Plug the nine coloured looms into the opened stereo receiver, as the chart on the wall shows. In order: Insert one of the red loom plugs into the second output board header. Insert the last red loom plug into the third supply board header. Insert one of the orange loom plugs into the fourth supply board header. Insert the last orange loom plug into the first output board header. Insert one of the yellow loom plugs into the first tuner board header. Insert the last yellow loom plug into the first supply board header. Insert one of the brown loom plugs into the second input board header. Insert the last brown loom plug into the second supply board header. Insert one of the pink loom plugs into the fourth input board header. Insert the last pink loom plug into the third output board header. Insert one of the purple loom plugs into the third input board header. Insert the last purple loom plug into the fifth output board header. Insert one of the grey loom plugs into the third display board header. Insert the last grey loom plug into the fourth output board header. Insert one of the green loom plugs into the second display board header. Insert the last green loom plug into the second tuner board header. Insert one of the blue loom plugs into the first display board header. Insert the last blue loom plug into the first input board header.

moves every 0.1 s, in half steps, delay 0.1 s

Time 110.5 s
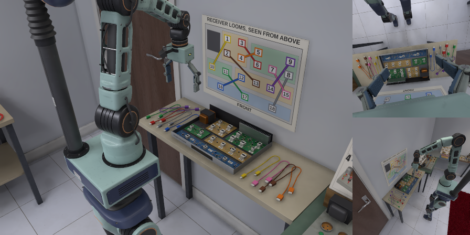C533 R494662562500600501419500558136e454554493

R500500500500400500460
R500500500500398500460
R500500500500398500460
R500500500500398500460
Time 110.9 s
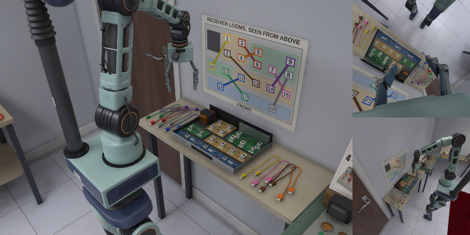C533 R494662562500600501401500486084e454554493

R500500500500398500460
R500500500500400500467
R500500500500400500500
R500500500501400498500
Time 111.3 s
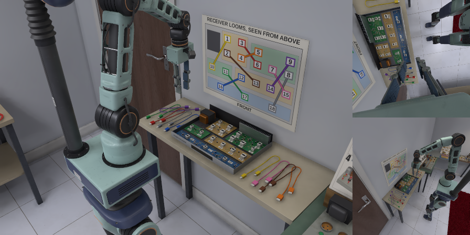C533 R494662562500600501439500421029e455554492

R500500500501400498500
R500498500500400500500
R504502501500402497500
R522510501503432490500
